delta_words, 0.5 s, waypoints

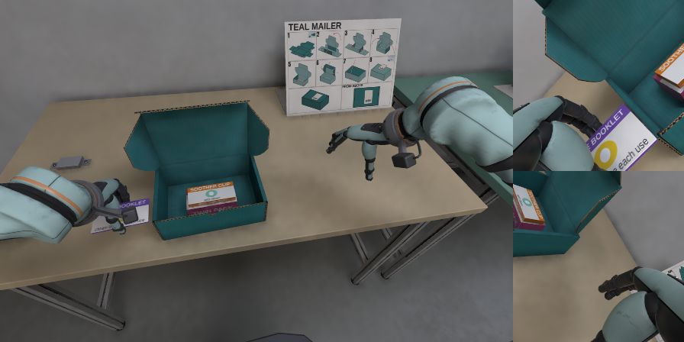R 207 365 352, 0 100 0, -62 0 79, 81, tips 13 -11 103, 18 89 104, 3 90 105. L -250 412 248, 0 100 0, 26 0 -97, 52, tips 13 -4 104, 17 -69 106, 4 -69 105. Base. Head -13 42. Camera 528, 2 75 66, 100 -3 0

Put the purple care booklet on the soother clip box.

R right 1 tipaway 0t500500500i501500500m500500500 L right 154 away 81 cw 2 close 15t499494500i501504500m500502499 B500500500 E500500
